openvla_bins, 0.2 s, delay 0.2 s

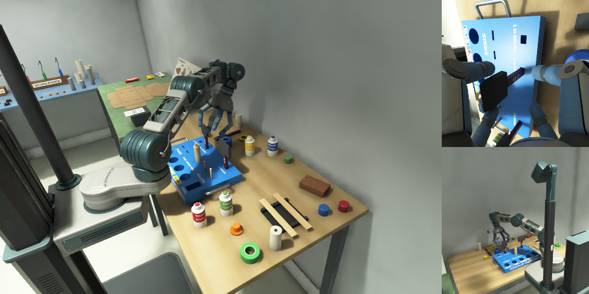R -39 -83 1157, -37 90 23, 90 41 -13, 81, tips 0 -54 157, 46 0 157, 0 46 156, -54 0 158. Base. Camera 676, -8 -84 -53

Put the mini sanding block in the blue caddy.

128 126 127 128 128 128 144 128 124 128 133 128 128 128 133 128 124 128 128 128 128 128
